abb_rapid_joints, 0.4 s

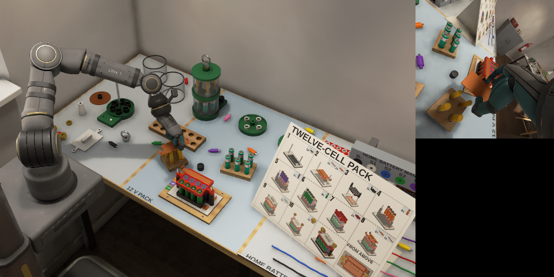R joints -44 59 -78 111 26 51 72, 400 -204 932, 0 0 -100, -35 -94 0, 23, tips 14 15 91, 14 62 92, 5 38 53. Torso joints 566. Base. Camera -459 -913 2029, 60 40 -69, 56 -83 0
MoveAbsJ [-44.5,58.9,-77.8,111.2,25.8,51.2,71.8], vmax, fine, tool0;
g_MoveTo 22.7;
Set_thumb [13.9,14.7,91.2];
Set_index [13.6,62.3,91.6];
Set_middle [5.4,37.8,52.6];
Set_torso [566.2];
Set_base [0.0,0.0,0.0];

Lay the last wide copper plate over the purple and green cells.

MoveAbsJ [-34.4,64.1,-77.8,103.0,27.8,64.7,83.8], vmax, fine, tool0;
g_MoveTo 7.3;
Set_thumb [14.0,23.7,89.0];
Set_index [14.5,53.4,88.6];
Set_middle [5.4,37.8,52.5];
